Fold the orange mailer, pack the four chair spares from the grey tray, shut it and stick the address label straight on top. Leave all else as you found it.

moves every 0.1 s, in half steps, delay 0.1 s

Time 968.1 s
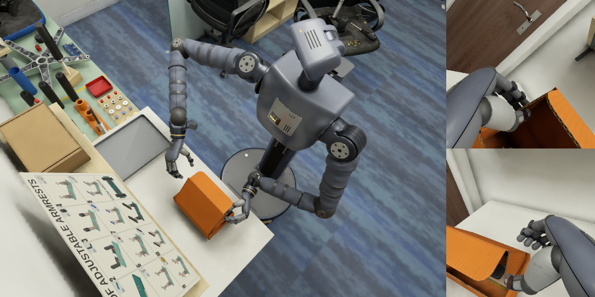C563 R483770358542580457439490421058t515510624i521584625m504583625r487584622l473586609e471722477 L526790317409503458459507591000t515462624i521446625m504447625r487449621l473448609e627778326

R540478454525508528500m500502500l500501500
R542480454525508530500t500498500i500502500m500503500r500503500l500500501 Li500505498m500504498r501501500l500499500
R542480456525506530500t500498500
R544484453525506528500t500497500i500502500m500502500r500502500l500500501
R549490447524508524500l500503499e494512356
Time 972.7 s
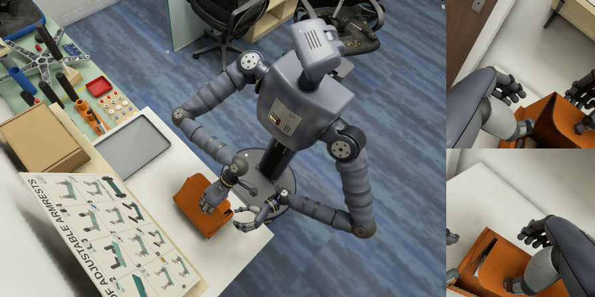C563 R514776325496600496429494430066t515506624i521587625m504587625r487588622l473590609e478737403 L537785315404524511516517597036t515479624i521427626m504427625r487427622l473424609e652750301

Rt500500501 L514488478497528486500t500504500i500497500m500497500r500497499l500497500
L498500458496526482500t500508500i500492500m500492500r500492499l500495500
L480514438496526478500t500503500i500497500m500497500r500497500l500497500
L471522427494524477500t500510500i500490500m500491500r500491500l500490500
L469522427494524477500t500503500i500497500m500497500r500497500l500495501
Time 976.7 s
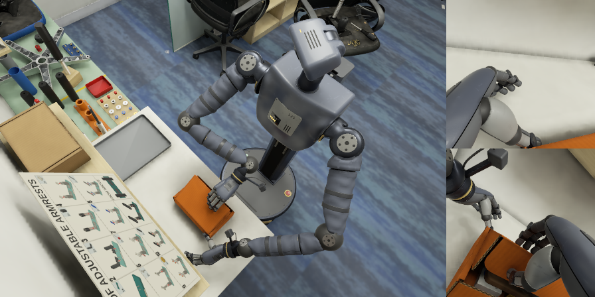C563 R518792329465588466437452439040t515519624i521574625m504574625r487573622l472571610e484749405 L495808291438561549566507575090t515506624i521401625m504401625r487400622l472401605e612745291

R509528509493500509500t500501500i500501500m500501500l500501500
R505520506504500496500t500501500
R502512504511500487500
R500508502509500489500
R500506500506500495500
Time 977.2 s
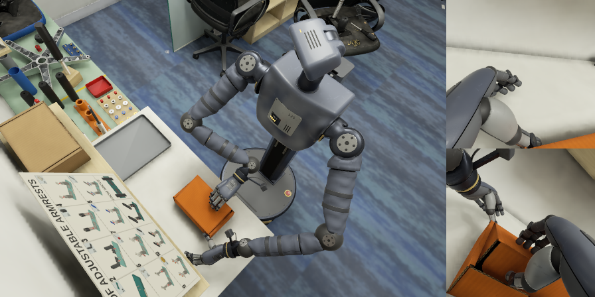C563 R520796331467589467436454438047t514515625i521576625m504577625r487574622l472572610e485751407 L495808291438561549566507575090t515506624i521401625m504401625r487400622l472401605e612745291

Rt501507499i500498500m500499500
Rt501511499i500496500m500498500
R498504500502500498500t501508500i500497500
R500504502511500489500t500502500i500499500m500499500
R502506504520500480500t500498500i500501500m500501500r500501500e490490503
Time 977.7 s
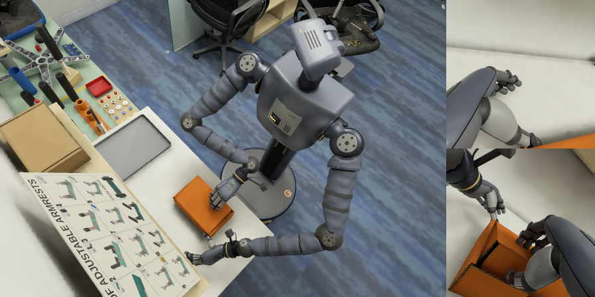C563 R520796331470591471435458437046t515516625i521576626m504578625r487574622l472572610e485751407 L496808291438561549566507575090t515506624i521401625m504401625r487400622l472401605e612745291

R505508506522500478500t500497500i500502500m500502500r500502500l500502500
R507510507522500478500t500499500i500500499m500499500r500501500l500501500
R509516509518500482500t500498500i500501500m500501500r500502500l500502500
R509522509513500487500t500495500i500505500m500503500r500506500l500506500 L500500500t501501500
R507526507t500493499i500509500m500506499r500511500l500512500 Lt500498501
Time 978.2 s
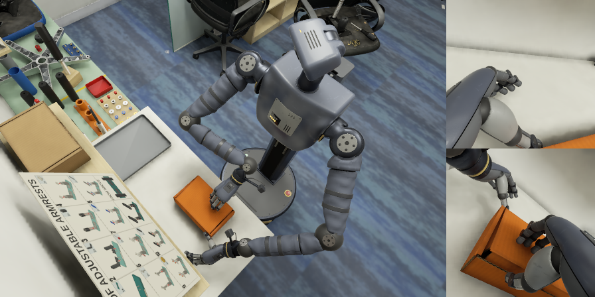C563 R523799333486598487430481431054t514512625i521580626m504583626r487577622l472576610e484751408 L496808291438561549566507575093t516509624i521401625m504401625r487400622l472401605e612745290

R503526506t500495500i500508500m500505500l501510500 Lt500497501
R500518504i500506500
R500504502t501500500i500501500l500503500e498496496 Lt499498500
R500480500i500498500
R500456500
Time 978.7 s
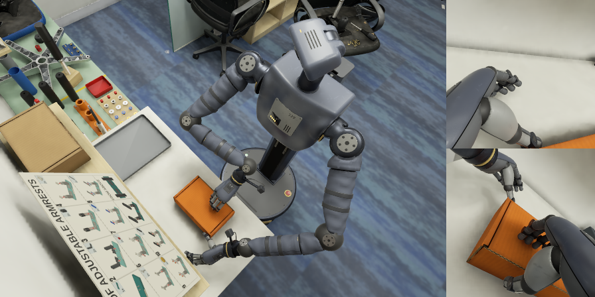C563 R523801334487598487430482431065t515508624i521587625m504588625r487586622l473588610e484751408 L496809291438561549566507575089t515505625i521401625m504401625r487400622l472401605e612745290

R502442504m500498500
R504444504m500497500
R502468502e495484490
R500490500
hold
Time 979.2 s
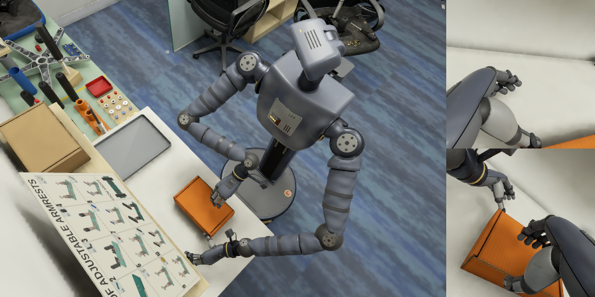C563 R524790335487598487430482431063t515508624i521586626m504586625r487586622l473588610e482747406 L496808291438561549566507575089t515505624i521401625m504401625r487400622l472401605e612745290

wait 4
R500500502
hold
hold
hold
R457492516498492500500t500503500i500499500m500499500r500499500 L510460481500498500500t500497501i500503501r500503500l500502501
R415484533494484503500t500508500i500496500m500498500r500498500l500499500 L520422464t500488502i500507501m500503500r500507500l500505502
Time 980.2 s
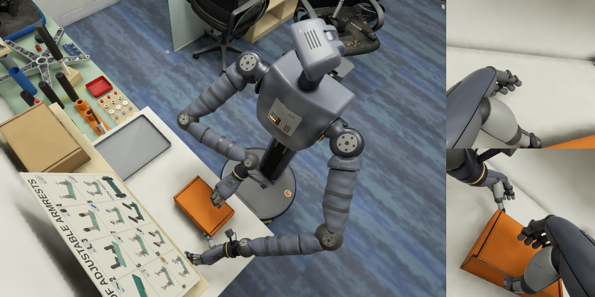C563 R520790336487598487431482430062t515508624i521586626m504585625r487586622l473588610e479746410 L496805289437561548565507576088t515505625i521402625m504401625r487401622l473401605e612741288

R400480540490480503500t500504500i500498500e429444610 L523416466496502498500t500496500i500506500m500507500l500504502
R402480540490480503500t500510499i500494499m500496499r500498500l500498499e441440612 L522430482494508497500t500494499m500505500r500504500
R403478536492480505500t500498500i500499500m500499500l499501499e455440615 L519444494487516493500t500502499i500503500m500505500r500504500l500504502
R403480536492480505500t500498500r500498500l500499500e470442620 L517458504483524492500t500499499i500503500m500504500l500503501
R401482536492480503500t500495500m500500501l500499500e482442618 L513466513481528492500t500493500i500505500m500502500l500503501
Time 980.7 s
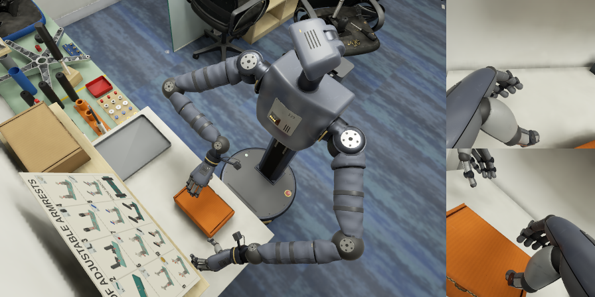C563 R493784346487596477447473420053t515514624i521582625m504583625r487583622l472586609e465730442 L502788285445568549573511567074t515498625i521410626m504409625r487409622l473408608e616720281

R401480538492480503500t500499500i500499500m500498500r500498500l500497500e493444611 L512470519479530492500t501476499i499512500m500506500
R403480538490480503500e502446602 L510472519479530490500t500496500i500502500m500502500
R403480536490480503500i500499500m500499500r500498500l500498500 L512472519479530490500t500507500i500496500
R403480536492480503500t500505500i500498500m500499500 L512470519479530492500m500498500
R403482536492480503500t500502500m500498500r500498500l500498500 L512472519479528492500
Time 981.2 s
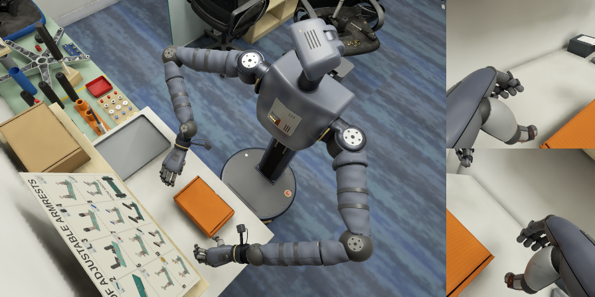C563 R466779356489594467464466413052t515514624i521581625m504581626r487581622l473583609e465716468 L506780290465582546590515542067t515493625i521412626m504411625r487410622l473409608e616709279

R403482534492480503500t500506500i500496500l500499500 L510472521479530490500
R405480534490482503500t499500500i500498500m500498500r500498500l500499500 L510472521479530490500t500498500i500503500m500503500r500503500l500503501
R409480533490482503500t500499500l500499500 L510474519481528492500t500491500i500505500
R413482531492482505500t500499500i500499500m500498500r500498500l500498500 L510474517481526492500t500499500i500502500l500504501
R411478531492484505500e492450481 L512474517481526492500t500498500i500504500m500505500r500505500l500505500e490460503
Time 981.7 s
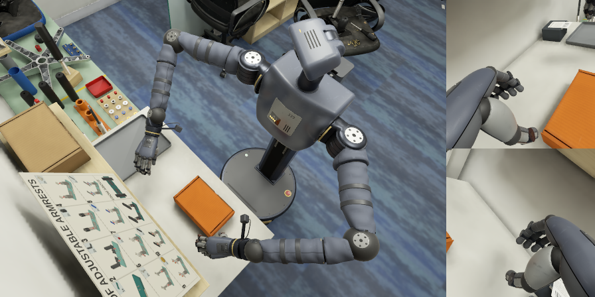C563 R440774365493591458481458411047t515516624i521578625m504578626r487578622l473581609e466702473 L510773295484592536598512513061t515490625i521415626m504413625r487412622l473412609e614700279

R409480533492484505500t500501500i500498500m500498500r500498500l500498500e495484486 L512474521481528492500i500501500m500501500r500506500l500505500
R417490534490490505500t500504500i500498500e498516498 L510472523479528492500t501486499i500507500m500503500r500506500
R429492529486500505500t500501500i500499500r500498500e503532508 L510472523479528490500t500498500i500504500m500505500l500503500e494482503
R444498524482512506500t500503500i500498500m500498500r500498500l500498500e508540517 L512472521479530490500t500493500i500511500m500512500r500505500l500504500e488472505
R458500518479522510500t501512498i500493499m500496499r500497500l500496500e513544525 L514472521479530492500t499495500i500507500m500512500r500507500l500506500e483456510
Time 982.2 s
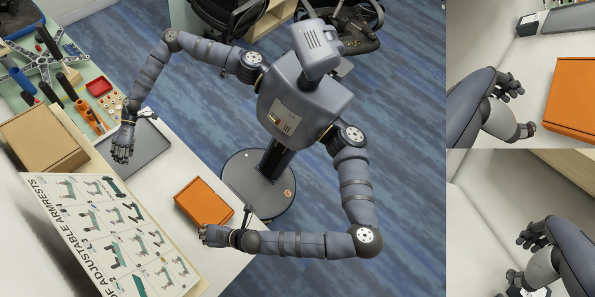C563 R418770372490585448486447416042t515518624i521575625m504576625r487576622l473578609e466705473 L514766300499598519599504484048t515485625i521422626m504421626r487420622l473419609e611691280

R464502518477526510500t500503500i500497500m500497500 L512472523479528492500t500489500i500511500m500511500r500512500l500511500e485460510
R464504518477528510500t500509498i500494499m500496499r500496500l500496500 L512474523479528490500t500490500r500506500l500511500e483468510
R461504516477530510500t499497501i500501500m500500501r500498500l500499500 L512474523479530490500t500490500i500506500m500506500r500507500l500511500
R463506516477528510500t500502500i500498500m500499500r500497500l500497500 L512474521479530492500t500495500i500506500m500506500r500506500l500505500
R463504516477528510500t500496501i500501500l500499500 L509480513487520493500t500496498i500504499m500502499r500507500l500503500
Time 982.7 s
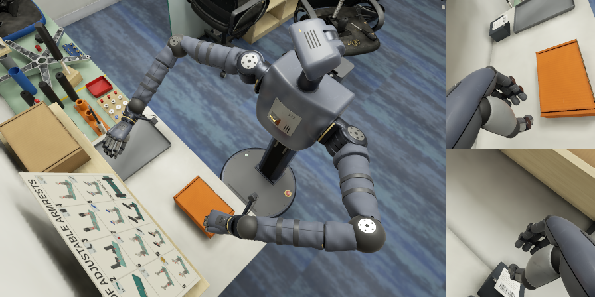C563 R407771377467570436473428436031t515525624i521570625m504572625r487571622l473574609e470718478 L518759305510599497590490458021t515471625i521434626m504435626r487433622l473434609e607681283

R463504514477528510500t500505499i500498500m500498499r500496500l500496500 L505492506496508496500t501485495i500510497m500505498
R463506514477528510500t500499500i500501500m500499500r500498500l500499500 Lt500498499i500502499m500501499
R463506514479528508500t500504500i500499500m500499500r500498500l500498500 Lt501492498i500505499m500503499
R473504511484520506500t502518495i500491498m500495499 Lt501486495i500507498m500504499
Rt504533487i499482495m500491497 Lt502482493i499510497m500505499
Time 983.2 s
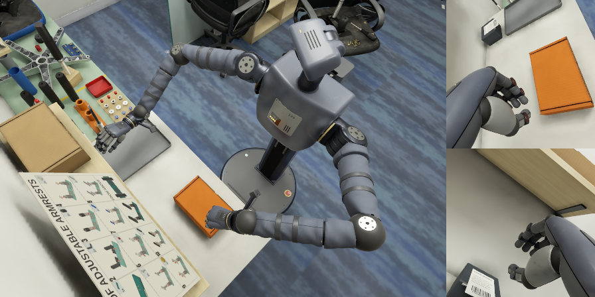C563 R397772381447554434466416459022t516531623i521567624m504569625r487568622l473570609e471727476 L518758306511599494588488455001t516458621i521444623m504440624r487437622l473435609e607680283

R498498500498502502500t499495502i500500501m500498501 Lt499511504i500494502m500498502
Lt499515505m500496502
Rt498480506
R502506500m500501500 L500506500
R502518500e500516500 L500518500e500514500
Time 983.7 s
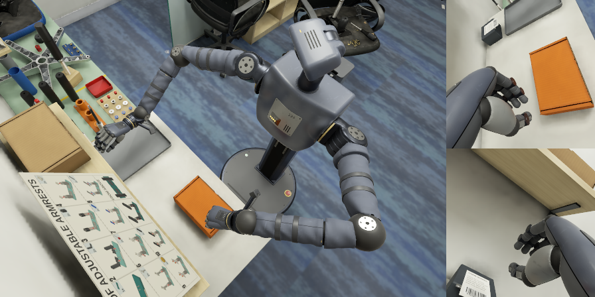C563 R396772381446553435466415460025t515527624i521567625m504567626r487568622l473570609e471727476 L518758306511599495589488455015t515468624i521438625m504438625r487437622l473435609e607680283

R500534500e500532500 L500534500e500530502
R500546500e500542498 L500546498e500542500
R500548500e500542496 L500548498e500544498
R500542500e500540498 L500542500e500540500
R500540500e500540500 L500538500e500540500
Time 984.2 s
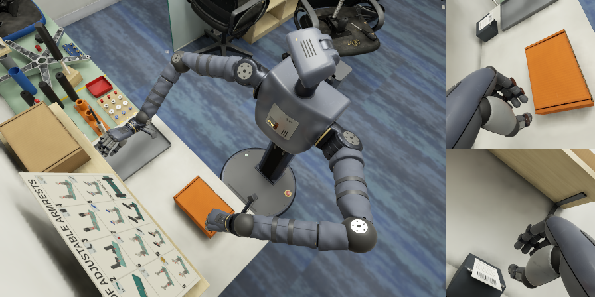C563 R396784381446553434466415459026t515526624i521567625m504567625r487568622l473570609e471738475 L518770306511599495589488455016t515469624i521438625m504438625r487437622l473435609e606691283

R500536500e500540502 L500536502e502538500
R500540500e500540500 L500540500e502540500
R500540500e500540500 L502540500e500540500
R500538500e500538502 L502538500e502538500
R502530500e501534506 L500530500e502534502
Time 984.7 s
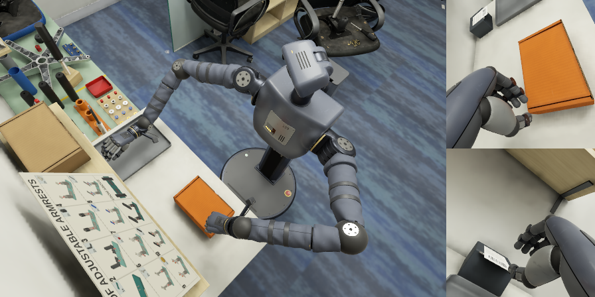C563 R396795381446553435466415459026t515526624i521567625m504567625r487568622l473570609e471749475 L518781306511599495589488455016t515469624i521438625m504438625r487437622l473435609e606702283

R500514500e501522506 L500516500e502522502
R500502500 Le502508500
hold
hold
hold
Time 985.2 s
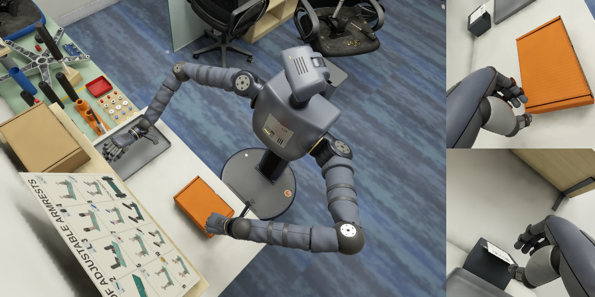C563 R397796381446553434466415460026t515526624i521567625m504567625r487568622l473570609e471752476 L518783306511599495589488455016t515469624i521438625m504438625r487437622l473435609e607705283

R484512480m500499500l500499500
R468524461t500501500i500499500m499500500r500499500
R463526453m500499500
R466522459502502500500t501500500m501500500r500498500l500498500
R470514465t500505499i500497499m500499499
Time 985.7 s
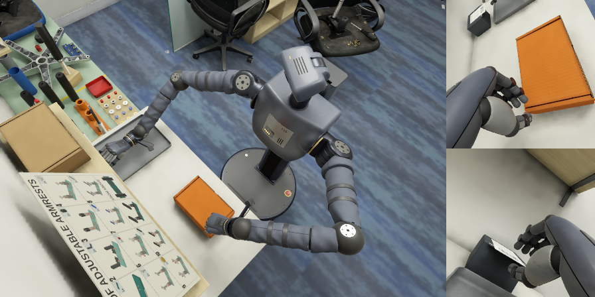C563 R389802372446553435466415459024t515527624i521566625m504567625r487567622l473569609e469758463 L518783306511599495589488455016t515469624i521438625m504438625r487437622l473435609e607705283

R477508472t500502500i500498500m500498500r500498500l500498500
R479506476t500504499m500499500
R482502478t501508498i500496499m500498500
R488502485t500501500i500499500m500500501 L500500500
Rt500505499i500497499m500498500
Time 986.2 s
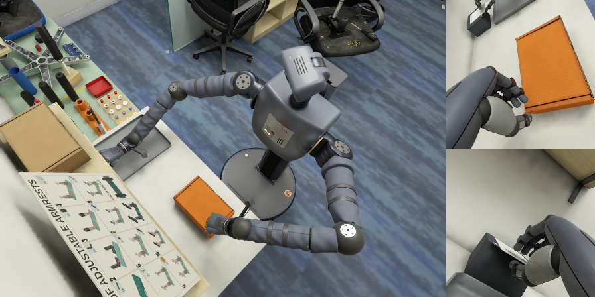C563 R384803365446553435466415459014t516534623i521562625m504565625r487565622l473567609e468760453 L518783306511599495589488455016t515469624i521438625m504438625r487437622l473435609e607705283

Rt499495502i500502501m500499500
Rt499499502i500498501m500496500r500495500l499496500
Rt500500501i500497501m500495500r500494500
Rt500505500i500494500m500495500r500494500l500495500
Rt500506500i500493500m500495500r500494500l500495500
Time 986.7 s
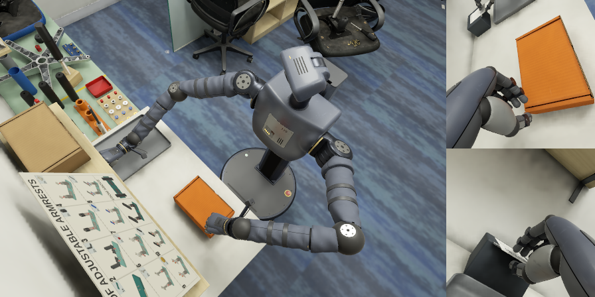C563 R384803365445553435466415459010t515534624i521559626m504559625r487559622l472563609e468760453 L518783306511599495589488455016t515469624i521438625m504438625r487437622l473435609e607705283

Ri500494500m500495500r500494500l500495500
Rt500505500i500493500m500495500r500494499l500495500
Rt500506500i500498499m500495500l500495500
Rt500503499i500496499m500499500r500495500l500493500
Rt501509496i500493497m500498498l500493500
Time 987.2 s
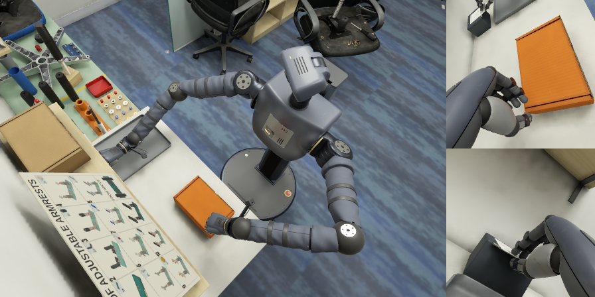C563 R384803365445553435466415459002t515537626i521555626m504555626r487552622l472555609e468760454 L518783306511599495589488455016t515469624i521438625m504438625r487437622l473435609e607705283

Rt502515494i499489496m500496497r501498499
Rt502519493i499489496r501496498
hold
Rt501515494m501496498r501496498
Ri499489495
hold
R502504500
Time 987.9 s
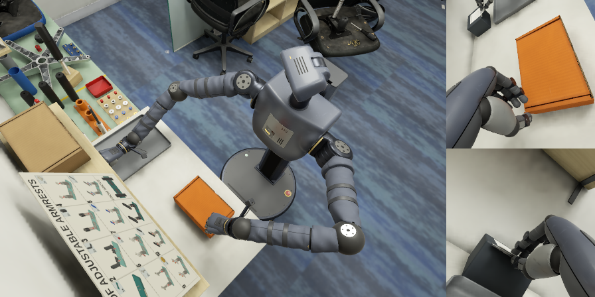C563 R384802365445553435466415460000t515541624i522553626m505554625r488551622l472550609e468760453 L518783306511599495589488455016t515469624i521438625m504438625r487437622l473435609e607705283

R505492506
R509478511
R516462518
R523450524e499468552
R526446523
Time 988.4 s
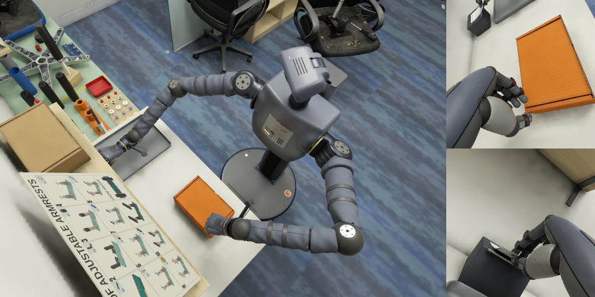C563 R386797368445553435466415459000t515542623i522552625m505553625r488549621l472550609e468756462 L518783306511599495589488455016t515469624i521438625m504438625r487437622l473435609e607705283

R532446517t502512495r500501500
R549452505
R566460493
R583472482
R594480470500502500500
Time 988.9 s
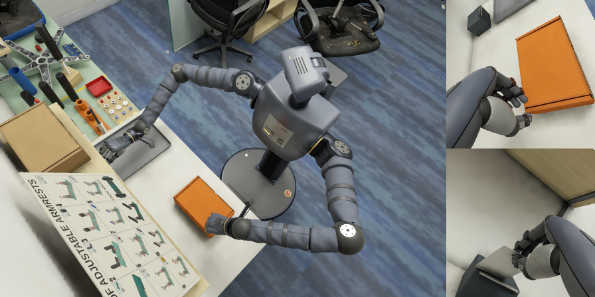C563 R399784370445553435466415459000t515542623i522552625m505554625r488549620l472550609e471750476 L518783306511599495589488455016t515469624i521438625m504438625r487437622l473435609e607705283

R599484466
R601486466500502500500e500494504
R599486468
R599486468500502500500
R599488466
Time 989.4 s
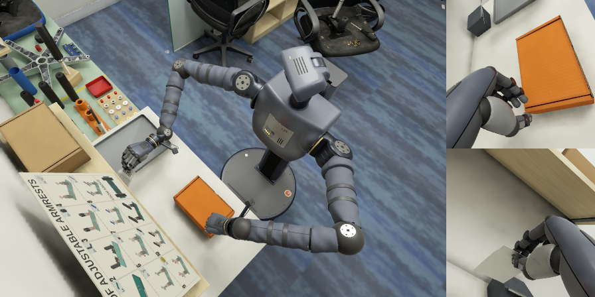C563 R427779361444553437465415460000t515542623i522552625m505554625r488549620l472550609e471750477 L518783306511599495589488455016t515469624i521438625m504438625r487437622l473435609e607705283

R599486466500502500500
R599490466
R599494468
R599496468500502500500e495536450
R601500466
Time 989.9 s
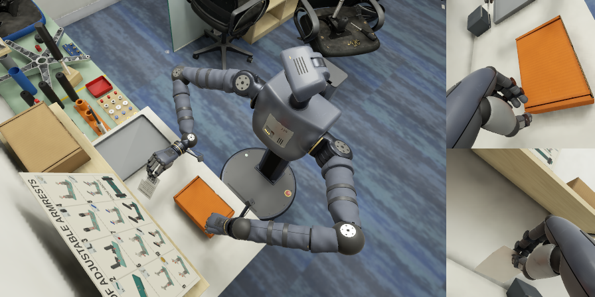C563 R454777352443553438464415461000t515542623i522552625m505554625r488549620l472550609e470758467 L518783306511599495589488455016t515469624i521438625m504438625r487437622l473435609e607705283

R601502466
R601504468500502500500
R599502468
R599504466500502500500e524558415
R599504466e531556410
